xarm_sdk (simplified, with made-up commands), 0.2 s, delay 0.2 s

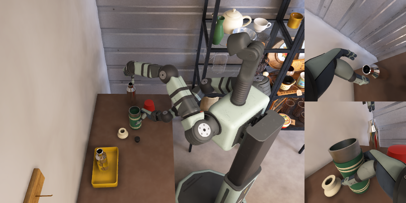R 524 245 74, 30 86 -41, 94 -33 1, 68, tips 13 -2 105, 17 82 107, 4 75 107, -10 76 103. L 688 141 217, 0 0 -100, -96 29 0, 72, tips 13 3 105, 20 -82 105, 6 -81 105, -9 -34 55. Base. Camera -346 823 1425, 51 -42 -76, -64 -77 0
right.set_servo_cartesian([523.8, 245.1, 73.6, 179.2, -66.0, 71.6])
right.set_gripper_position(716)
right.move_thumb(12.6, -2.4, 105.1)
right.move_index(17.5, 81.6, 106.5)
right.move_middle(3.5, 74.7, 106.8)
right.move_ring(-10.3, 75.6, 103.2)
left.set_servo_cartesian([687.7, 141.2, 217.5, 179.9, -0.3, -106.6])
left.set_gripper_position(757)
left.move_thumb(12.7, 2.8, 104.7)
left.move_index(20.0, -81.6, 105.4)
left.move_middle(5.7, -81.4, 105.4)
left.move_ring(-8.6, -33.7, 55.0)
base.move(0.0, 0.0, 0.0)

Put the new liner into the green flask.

right.set_servo_cartesian([524.0, 244.9, 72.7, 179.4, -65.9, 71.4])
right.set_gripper_position(562)
right.move_thumb(11.2, 24.7, 106.1)
right.move_index(18.1, 71.3, 108.4)
right.move_middle(3.8, 62.7, 105.5)
right.move_ring(-9.8, 69.6, 103.2)
left.set_servo_cartesian([689.5, 140.2, 211.1, 180.1, -0.3, -106.6])
left.move_thumb(12.7, 2.7, 104.7)
left.move_index(19.9, -81.6, 105.4)
left.move_middle(5.7, -81.6, 105.4)
left.move_ring(-8.6, -34.0, 54.8)
base.move(0.0, -0.2, 0.0)
